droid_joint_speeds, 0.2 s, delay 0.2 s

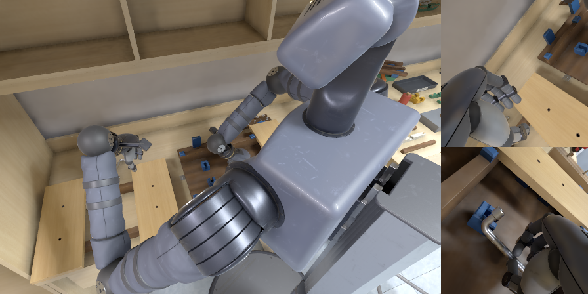R joints 70 22 -119 91 -104 92 13, 386 -190 782, 0 -1 -100, -40 -92 1, 0, tips 19 35 107, 19 56 107, 7 45 62, -10 43 56, -22 42 51. L joints 26 29 -11 119 53 -97 -10, 485 186 1031, 0 0 -100, -71 71 0, 31, tips 15 -24 125, 21 -70 125, 4 -70 125, -12 -70 122, -27 -72 109. Torso joints 774. Base. Camera -57 337 1624, 50 -47 -72, -68 -73 1

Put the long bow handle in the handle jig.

[0.06, -0.17, -0.01, -0.14, 0.26, 0.40, -0.03, 1.00, 0.000, 0.000, 0.000, 0.000, 0.000, 0.000, 0.000, 0.000, 0.000, 0.000, 0.000, 0.000, 0.000, 0.000, 0.000, 0.00, 0.00, -0.01, 0.00, 0.00, 0.00, 0.00, 0.68, 0.000, 0.000, 0.000, 0.000, 0.000, 0.000, 0.000, 0.000, 0.000, 0.000, 0.000, 0.000, 0.000, 0.000, 0.000, 0.000, 0.000, 0.000, 0.00]
